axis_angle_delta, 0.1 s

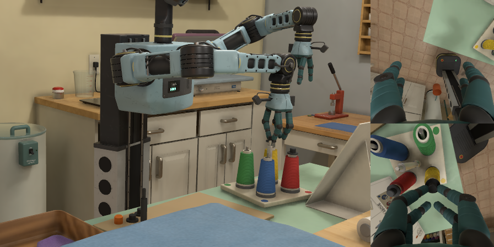R 489 -17 169, 0 -1 -100, -79 62 -1, 14, tips 18 -14 131, 19 16 131, -19 10 130, -19 -10 130. L 449 300 315, 0 0 -100, 0 -100 0, 112, tips 19 66 131, 19 -66 131, -19 -66 131, -19 66 131. Base. Camera 1075 -1655 524, -48 86 -19, 87 49 3

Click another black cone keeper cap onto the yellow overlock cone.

right position: 0.0 0.0 -0.9; rotation: 0.89 0.46 0.02 0.1; gripper: 0.0; thumb: 0.0 0.3 -0.1; index: 0.0 -0.6 -0.1; middle: 0.0 0.1 0.0; ring: 0.0 0.0 0.0
left position: 0.0 0.0 0.0; rotation: 0.74 -0.60 -0.32 0.1
base: 0.0 0.0 0.0
